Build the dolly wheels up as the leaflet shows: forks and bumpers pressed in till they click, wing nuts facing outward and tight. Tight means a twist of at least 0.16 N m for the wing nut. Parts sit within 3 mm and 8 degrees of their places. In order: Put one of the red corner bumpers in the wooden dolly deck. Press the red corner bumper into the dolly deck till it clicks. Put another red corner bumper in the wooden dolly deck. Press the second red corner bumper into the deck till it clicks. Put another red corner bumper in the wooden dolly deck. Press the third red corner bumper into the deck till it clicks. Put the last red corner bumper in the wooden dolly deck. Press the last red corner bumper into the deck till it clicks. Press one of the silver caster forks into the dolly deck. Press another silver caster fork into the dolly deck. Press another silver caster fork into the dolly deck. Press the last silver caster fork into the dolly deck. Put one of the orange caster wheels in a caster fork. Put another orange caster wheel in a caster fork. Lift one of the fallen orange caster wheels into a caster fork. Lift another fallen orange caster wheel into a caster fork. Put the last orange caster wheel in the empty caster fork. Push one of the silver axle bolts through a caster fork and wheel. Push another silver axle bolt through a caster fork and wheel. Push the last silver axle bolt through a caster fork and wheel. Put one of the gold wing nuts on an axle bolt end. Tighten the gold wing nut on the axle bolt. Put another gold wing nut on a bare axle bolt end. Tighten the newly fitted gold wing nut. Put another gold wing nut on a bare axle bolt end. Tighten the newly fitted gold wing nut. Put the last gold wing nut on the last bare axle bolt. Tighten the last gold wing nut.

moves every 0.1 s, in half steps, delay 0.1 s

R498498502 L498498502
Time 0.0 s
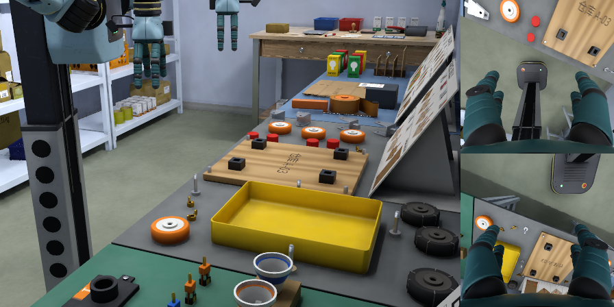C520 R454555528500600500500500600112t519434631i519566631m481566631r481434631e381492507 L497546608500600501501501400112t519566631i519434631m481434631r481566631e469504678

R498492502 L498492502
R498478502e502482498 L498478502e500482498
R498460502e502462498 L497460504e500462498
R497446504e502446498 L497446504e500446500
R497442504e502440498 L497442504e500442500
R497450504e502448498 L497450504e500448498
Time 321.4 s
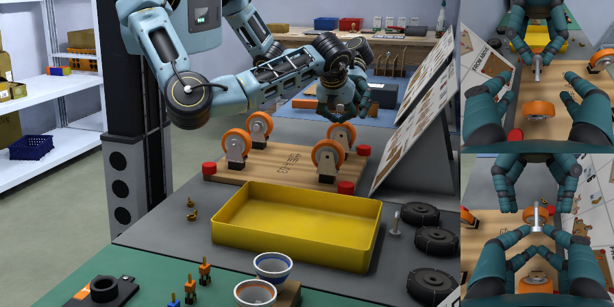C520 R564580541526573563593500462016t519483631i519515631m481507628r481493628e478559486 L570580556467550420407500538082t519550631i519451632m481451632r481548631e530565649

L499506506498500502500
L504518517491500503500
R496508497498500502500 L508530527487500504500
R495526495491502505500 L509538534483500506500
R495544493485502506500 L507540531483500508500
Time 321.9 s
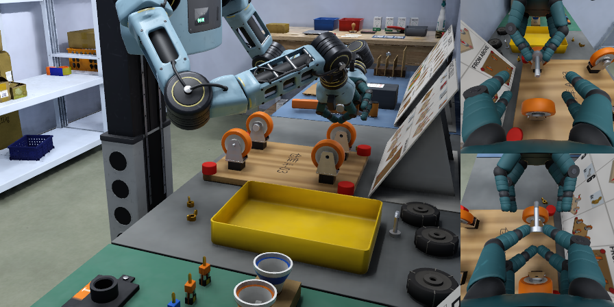C520 R564580541526573563593500462016t519483631i519515631m481507628r481493628e478559486 L571582558466547418408500538085t519551631i519450631m481449631r481550631e529565650

R495554493478502509500 L506542527483500508500
R495556493478502509500 L503542519483500508500
R495554493481502507500 L500542512483500508500
R495552493483502506500 L497542504483500508500
R495548495487500504500 L494542499483500508500
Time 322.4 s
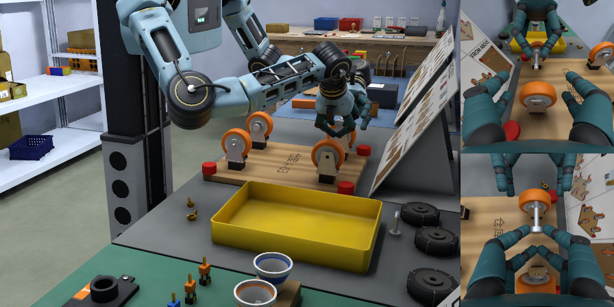C520 R563590539522581554592500461016t519483631i519515631m481507628r481493628e479559487 L572590563464535414408500538085t519551631i519450631m481449631r481550631e526567649

R494544497491500503500 L493542495483500506500
R496540497 L493542495483500506500
R496532499 L493534495485500506500
L495522495
hold
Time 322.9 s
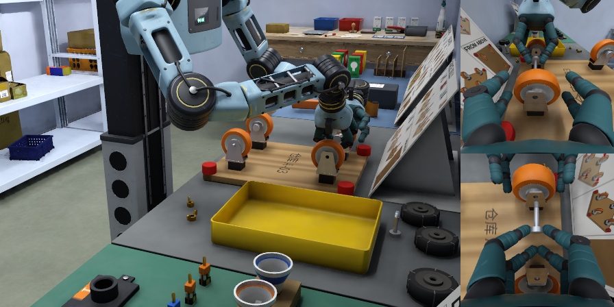C520 R563599538521585549592500461016t519483631i519515631m481507628r481493628e479560488 L572598562462523410408500539085t519551631i519450631m481449631r481550631e525569645

hold
hold
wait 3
R499502504506500499500 L498500502t500487501i500511500m500512500r500488500
R501504508511500496500
R502506512515500494500 L498500500t500487500i500511500m500512500r500488500
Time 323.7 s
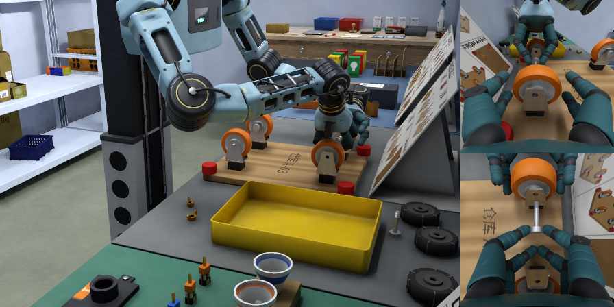C520 R563600539521584550592500461016t519483631i519515631m481507628r481493628e478560489 L572599562462521410408500538076t519546631i519453631m481453631r481546631e525569644

R502506514515502492500 L498500500t500496500i500509500m500504500r500495500
R502504512 Lt500501500i500504500m500499500r500499500
R502502510 Lt500498500m500504500r500496500
R500500510502500498500 Lt500493499i500507499m500510499r500490499
R501500508 Lt500491499i500509499m500512499r500488499
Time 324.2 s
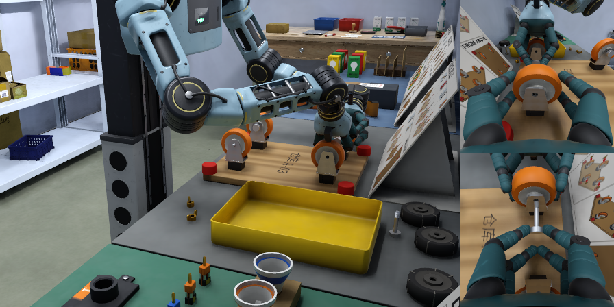C520 R564601541524580556592500460016t519483631i519515631m481507628r481493628e477562490 L572599562462521410408500538063t519539631i519460631m481459631r481540631e525569643

Li500510499
Lt500493499
R500498502
hold
L500496500
L502492498
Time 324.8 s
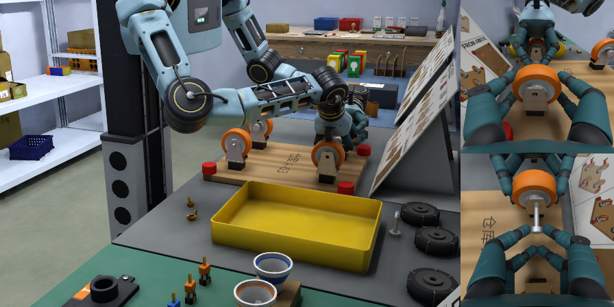C520 R564601542524579556592500461016t518483631i519515631m481507628r481493628e477562490 L572599561462521410408500538061t519538631i519461631m481460631r481539631e525569643

hold
hold
L500496500
hold
hold
L498498500
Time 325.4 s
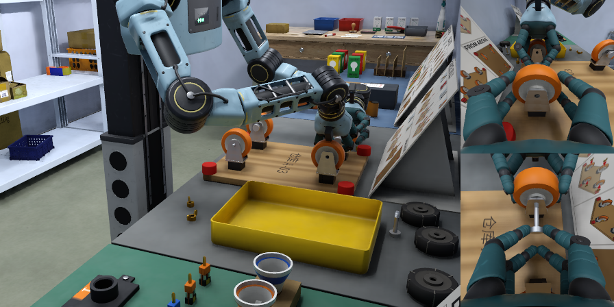C520 R564601542524579556592500461016t518483631i519515631m481507628r481493628e477562490 L572598561462521410408500538061t519538631i519461631m481460631r481539631e526569643

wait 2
R499498506
R502498512
R505498521
R508498527
R511498532
R511498534
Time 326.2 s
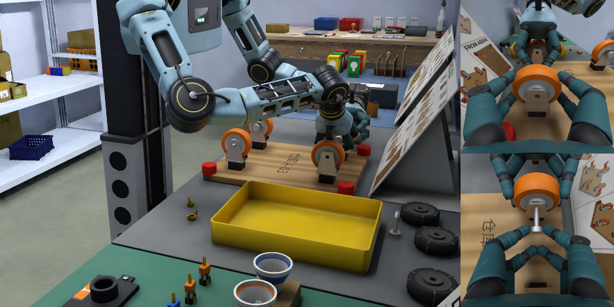C520 R565601544524579556592500461016t519483631i519515631m481507628r481493628e478562492 L572598561462521410408500538061t519538631i519461631m481460631r481539631e526569643

R511498532
R508498527
R505498519
hold
hold
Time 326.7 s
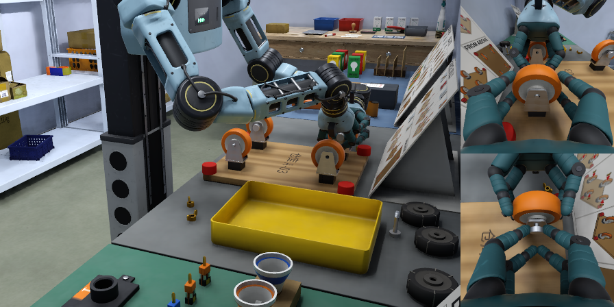C520 R567601550524579556592500461016t518483631i519515631m481507628r481493628e481562495 L572598561462521410408500539061t519538631i519461631m481460631r481539631e526569643

hold
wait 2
Rt500504499i500491497 Lt500495500i500507500m500508500r500492500
Rt500501500i500497499m500499500r500501500 Lt500498500i500502500m500503500r500497500
Rt500499500i500501500m500501500r500499500 Lt500501500i500499500m500499500r500501500
Rt500497500i500503500m500503500r500497500 Lt500503500i500497500m500497500r500503500
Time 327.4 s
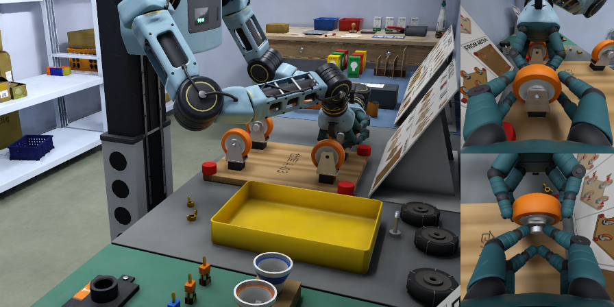C520 R567601550524579556592500461018t518482631i519516631m481507628r481493628e482562495 L572598561462521410408500539062t519538631i519460631m481459631r481539631e526569643

Rt500495500i500505500m500505500r500495500 Lt500505500i500495500m500495500r500505500
Rt500492500i500507500m500512502r500488502 Lt500507500i500494500m500494500r500506500
Rt500493500i500507500m500512502r500488502 Lt500505500i500497500m500496500
Rt500498500i500504500m500510502r500490502 Lm500499500r500502500
Rt500501500i500501500m500507501r500493501 L497498504
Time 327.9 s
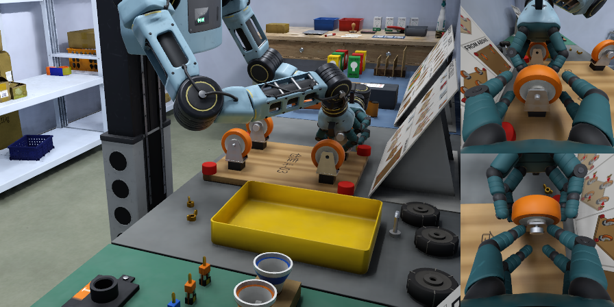C520 R567601551524579556592500461033t518474631i519524631m481519630r481481630e482562495 L572598561462521410408500538074t519545631i519455631m481454631r481545631e526569643

R495496491m500504501r500496501 L505496519m500501500
R491490482t500502500i500499500 L512494538
R487478476 L518490553
R486464472 L520490556
R486450472 L516492543
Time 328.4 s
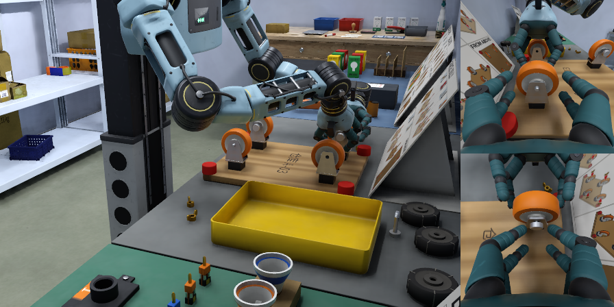C520 R566599548524579556592500460030t518477631i519523631m481523631r481477631e480562493 L575597568462521410408500538074t519545631i519455631m481454631r481545631e526568646

R486444470
R489456478
R492472487
hold
hold
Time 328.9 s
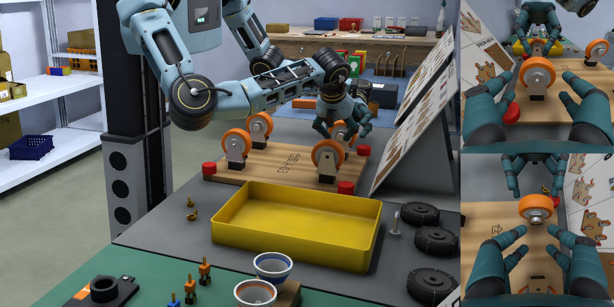C520 R565591544524579556592500460030t518477631i519523631m481523631r481477631e479560490 L576597571462521410408500538074t519545631i519455631m481455631r481545631e527567647

hold
hold
R502476470486488488500t500503499i500495499m500495499r500505499 L497468495513500494500t499487500i500511500m500512500r500488500
R510452437469474475500t500513496i500480493m500480493r500520493 L494434487528500488500
R516434393449458462500t500505499i500492498m500493498r500507498 L489394478545500481500t500488500i500511500m500512500r500488500
R521432364436448456500t500515495i500478491m500478491r500522491 L484374469556500476500t500495500i500511500m500510500r500490500
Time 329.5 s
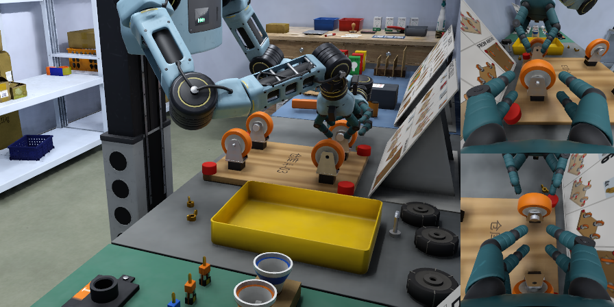C520 R566587539526582551594490468014t518484629i519514629m481514629r481486629e480557485 L576592570463530412408500538056t518535631i519463631m481463631r481537631e527566651

R524444342428440457500t500495502i500508503m500508503r500492503 L477368452561500473500t500495500i500505500m500505500r500495500
R528460328423436460500 L468380432565500473500t500496500i500505500m500505500r500495500
R531478323420434468500 L457416407565498473500t500495500i500506499m500507499r500494499
R531490321417432473500 L452454390563498473500t500487497i500521495m500521495r500480495
R529504320416432479500 L455488398554498476500t500495499i500508498m500508498r500492498
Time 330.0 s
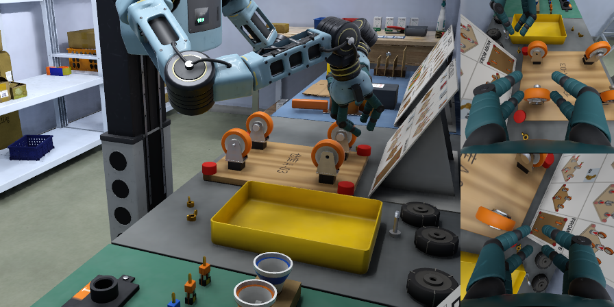C520 R571579507535591521590461520020t518481631i519517630m481517630r481483630e480545474 L571572559471569433408499538040t518528631i519472631m481473631r481528631e540558648

R529516322413432485500 L464504418541498480500t500502501i500497501m500497501r500503501
R526538328412434491500 L475508452526498488500t500507502i500490502m500490502
R526556340413436497500
R522562370425446503500 L493502495
R515558403441458505500
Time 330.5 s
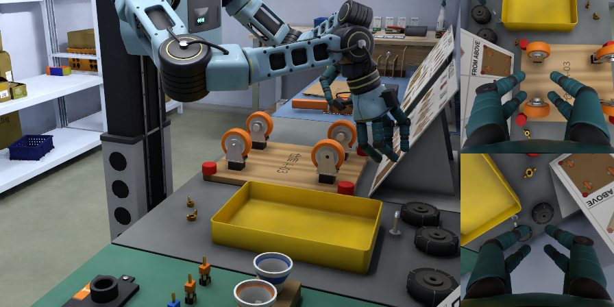C520 R577585473541590487565481574022t518481631i519519631m481519631r481481631e479539469 L566572546480585451407500537039t518528631i519473631m481473631r481527631e545554637

R509540443461474504500
R502522472
hold
R498502500496498499500
R498500502
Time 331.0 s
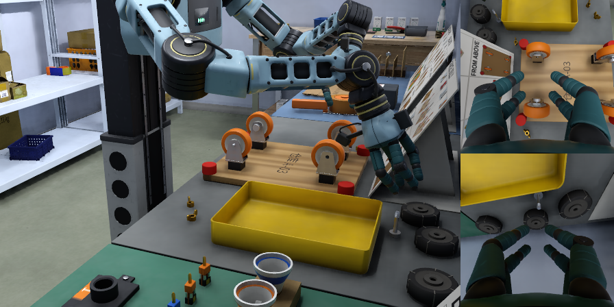C520 R579591463542587474553499585022t518481631i519519631m481519631r481481631e479539470 L566573546480585451407500537040t518528631i519472631m481473631r481528631e545554637

hold
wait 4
R499498504
hold
hold
hold
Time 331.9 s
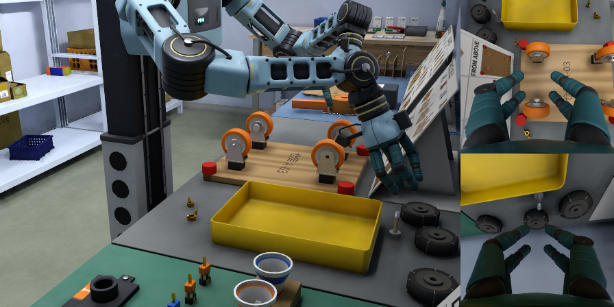C520 R579591463542587474553500585022t518481631i519519631m481519631r481481631e479539470 L566573546480585451407500537040t518528631i519472631m481473631r481528631e545554637

R497516510
R494534515
R496554514
R503560509
R506560501
R509556497
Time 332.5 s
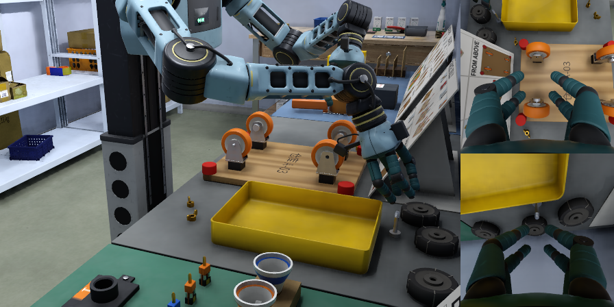C520 R579598464542587474553500585022t518481631i519519631m481519631r481481631e480541471 L566572546480585451407500537040t518528631i519472631m481473631r481528631e545554637

R507544497
R502530498
hold
hold
hold
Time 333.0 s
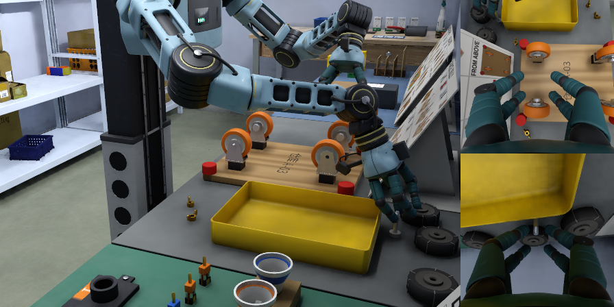C520 R580607464542587474553500585022t518481631i519519631m481519631r481481631e482544474 L566573546480585451407500537040t518528631i519472631m481473631r481528631e545554637

hold
R493498503
R491498505
R491498505
hold
R495498503
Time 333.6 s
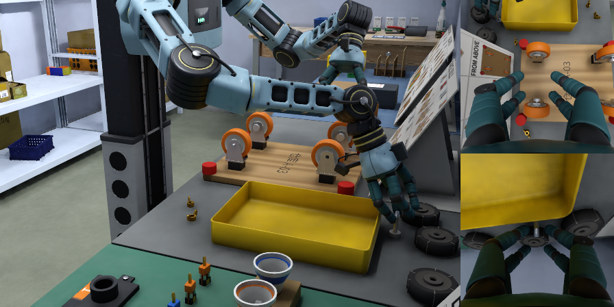C520 R580607464542587474553500585022t518481631i519519631m481519631r481481631e481544474 L566573546480585451407500537040t518528631i519472631m481473631r481528631e545554637

hold
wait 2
Rt500504500i500496500m500496500r500504500
hold
Rt500504500i500496500
Rt500504500i500496500m500496500r500504500
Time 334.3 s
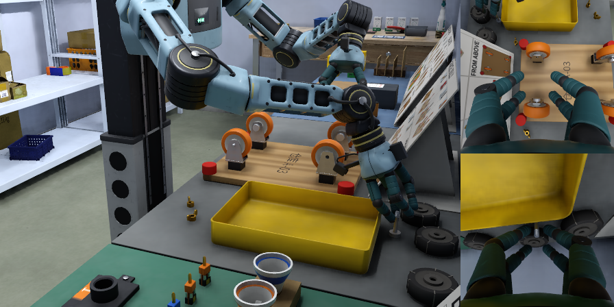C520 R579607464542587474553500585016t518484631i519516631m481516631r481484631e481544474 L566573546480585451407500537040t518528631i519472631m481473631r481528631e545554637

Rt500504500i500496500m500496500r500504500
Rt500504500i500496500
Rt500504500i500496500m500496500r500504500
Rt500504500i500496500m500496500r500504500
Rt500504500i500496500m500496500r500504500
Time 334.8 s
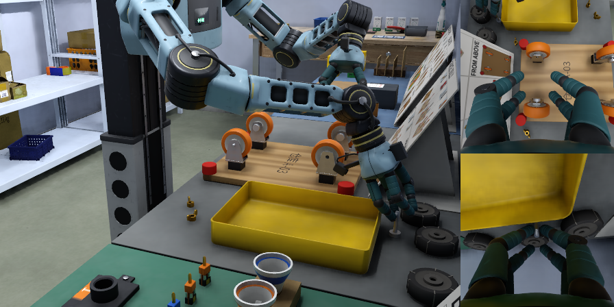C520 R579607464542587474553500585006t518489631i519511631m481511631r481489631e481544474 L566573546480585451407500537040t518528631i519472631m481473631r481528631e545554637

Rt500504500i500496500m500496500r500504500
Rt500504500i500496500m500496500r500504500
Rt500504500i500496500m500496500r500504500
Rt500502499i500497499m500498499r500502499
Rt500505498i500492497m500492497r500508497
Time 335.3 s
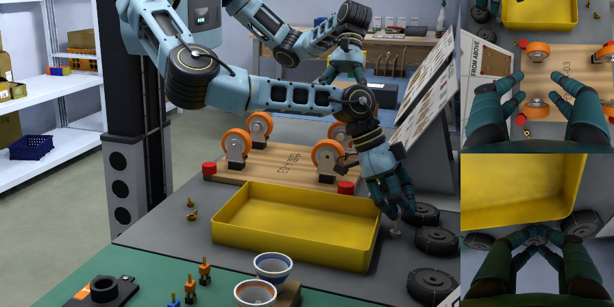C520 R579607464542587474553500585000t518494631i519507631m481507631r481493631e481544474 L566573546480585451407500537040t518528631i519472631m481473631r481528631e545554637

Rt500507497i500489495m500489495r500511495
hold
R498496502
R498488502m500491496r500509496
R498476502e503488492
R500462502e502480488
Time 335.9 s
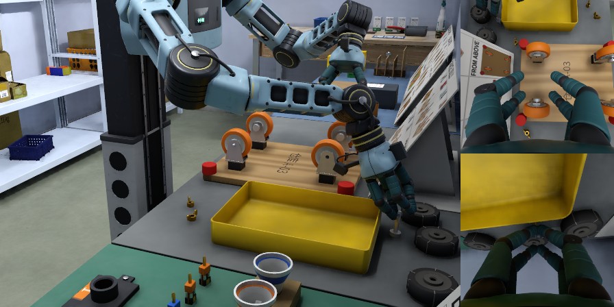C520 R579606464542587474553500585000t518495631i519506631m481506631r481494631e481544474 L566573546480585451407500537040t518528631i519472631m481473631r481528631e545554637

R498460502e501482490
R498470502
hold
hold
hold
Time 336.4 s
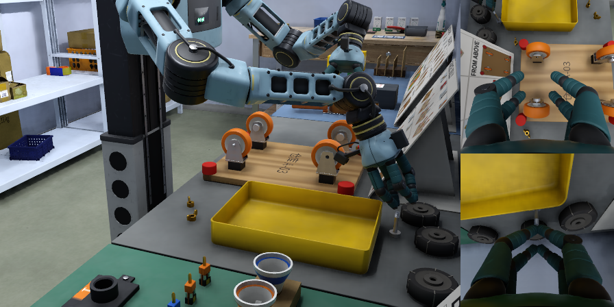C520 R579601464542587474553500585000t518495631i519506631m481506631r481494631e480541472 L566572546480585451407500537040t518528631i519472631m481473631r481528631e545554637

hold
Rt500506497
Rt500501498i500496497m500497497r500503497
Rt500492500i500506500m500507500r500493500
Rt500486500i500513500m500513500r500487500
Rt500487501i500513501m500513501r500487501
hold
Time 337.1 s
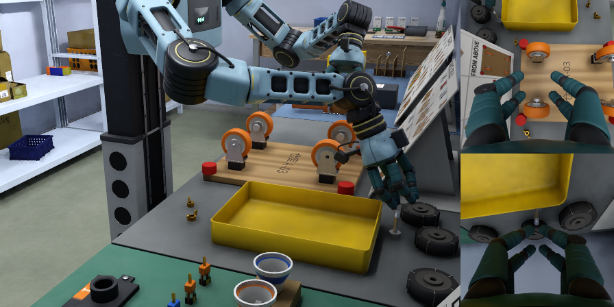C520 R579601464542587474553500585016t518484631i519515631m481515631r481485631e480541472 L566573546480585451407500537040t518528631i519472631m481473631r481528631e545554637

hold
hold
R500500502t500501500i500500499m500500501r500500501
R502508498i500499500m500499500r500501500
R507516497
R507522495
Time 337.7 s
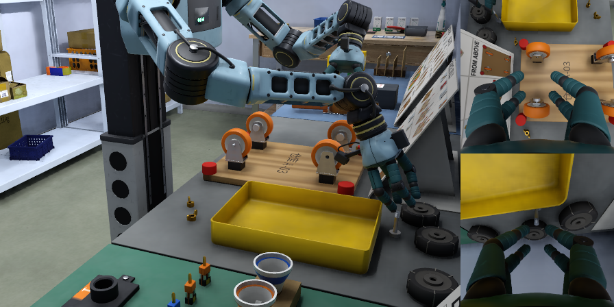C520 R580602464542587474553500585021t518481631i519519631m481519631r481481631e481542472 L566572546480585451407500537040t518528631i519472631m481473631r481528631e545554637

R505524497
R502524498t500499500
R500522500
R498516502
R498508502
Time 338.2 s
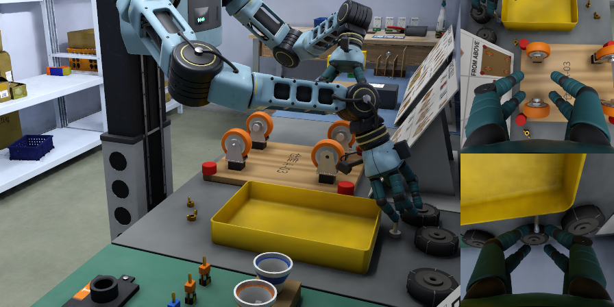C520 R581606463542587474553500585022t518481631i519519631m481519631r481481631e482543474 L566573546480585451407500537040t518528631i519472631m481473631r481528631e545554637

hold
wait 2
Rt500505500i500494500m500495500r500505500
R495498503
Rt500505500i500494500m500495500r500505500
Rt500505500i500494500m500495500r500505500
